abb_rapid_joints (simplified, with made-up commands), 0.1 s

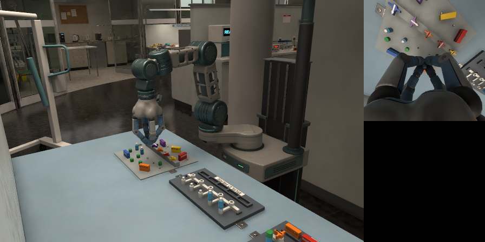R joints 31 -44 4 99 0 77 -69, 537 -11 94, 0 0 -100, 14 99 0, 8, tips 0 -13 156, 14 0 157, 0 14 157, -13 0 157. Torso joints 495. Base. Camera 928 917 502, -47 -82 -32, -86 51 -3
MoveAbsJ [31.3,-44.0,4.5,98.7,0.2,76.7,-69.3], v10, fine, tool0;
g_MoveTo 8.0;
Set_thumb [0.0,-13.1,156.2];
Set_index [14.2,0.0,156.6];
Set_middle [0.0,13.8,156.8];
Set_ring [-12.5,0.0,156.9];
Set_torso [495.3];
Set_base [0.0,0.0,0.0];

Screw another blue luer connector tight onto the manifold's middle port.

MoveAbsJ [27.0,-47.5,5.4,95.8,0.6,78.9,-78.6], v400, fine, tool0;
g_MoveTo 0.0;
Set_thumb [0.0,-3.2,151.1];
Set_index [-3.2,0.0,146.7];
Set_middle [0.0,-4.1,146.8];
Set_ring [5.9,0.0,145.9];
